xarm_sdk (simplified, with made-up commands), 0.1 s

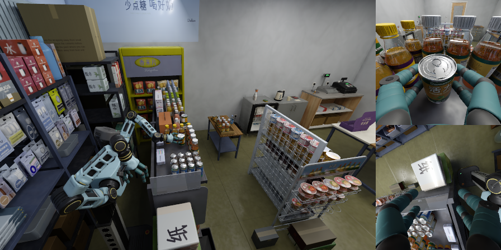R 281 -296 291, 21 -7 -97, -93 28 -22, 74, tips 18 -45 131, 19 45 131, -19 45 131, -19 -45 131. L 568 267 114, 92 25 -31, 26 -97 0, 58, tips 19 35 130, 19 -39 131, -19 -36 131, -19 33 131. Base. Camera 444 -885 926, 14 85 -50, 99 -17 0
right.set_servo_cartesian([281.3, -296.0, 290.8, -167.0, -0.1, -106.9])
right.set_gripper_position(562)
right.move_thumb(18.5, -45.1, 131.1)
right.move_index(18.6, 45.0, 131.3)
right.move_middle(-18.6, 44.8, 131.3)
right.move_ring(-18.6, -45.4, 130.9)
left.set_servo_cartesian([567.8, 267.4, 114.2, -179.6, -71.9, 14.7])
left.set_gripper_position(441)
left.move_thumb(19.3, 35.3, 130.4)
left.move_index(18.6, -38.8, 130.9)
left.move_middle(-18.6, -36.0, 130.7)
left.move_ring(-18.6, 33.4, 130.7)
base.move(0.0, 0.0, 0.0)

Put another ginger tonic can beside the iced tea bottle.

right.set_servo_cartesian([281.9, -295.9, 290.7, -167.0, -0.1, -106.9])
right.move_thumb(18.4, -44.9, 131.1)
right.move_index(18.6, 45.6, 131.3)
right.move_middle(-18.6, 44.8, 131.4)
right.move_ring(-18.6, -45.6, 131.0)
left.set_servo_cartesian([568.1, 267.3, 71.4, -179.6, -71.9, 14.2])
left.set_gripper_position(326)
left.move_thumb(19.3, 8.3, 123.4)
left.move_index(17.6, 4.2, 116.9)
left.move_middle(-19.6, 4.9, 115.7)
left.move_ring(-19.6, -5.5, 115.7)
base.move(0.0, -0.1, 0.0)
